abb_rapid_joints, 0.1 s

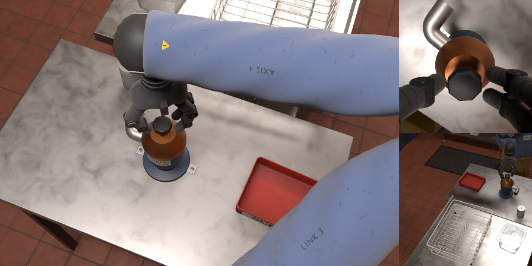R joints -14 134 26 133 -62 34 -111, 528 -365 1068, -1 0 -100, -3 -100 0, 47, tips 0 -36 176, 15 34 178, -15 33 178. Torso joints 574. Camera 87 -288 1918, 42 -16 -90, -31 -95 2
MoveAbsJ [-14.2,134.1,25.7,132.6,-62.0,33.5,-111.3], vmax, fine, tool0;
g_MoveTo 47.1;
Set_thumb [0.0,-35.8,176.5];
Set_index [15.2,34.2,178.0];
Set_middle [-15.2,33.4,178.0];
Set_torso [574.0];

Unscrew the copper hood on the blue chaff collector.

MoveAbsJ [-15.0,133.2,27.2,132.6,-63.4,33.3,-88.3], vmax, fine, tool0;
g_MoveTo 46.8;
Set_thumb [0.0,-35.0,176.5];
Set_index [15.2,34.5,177.9];
Set_middle [-15.2,33.7,177.9];
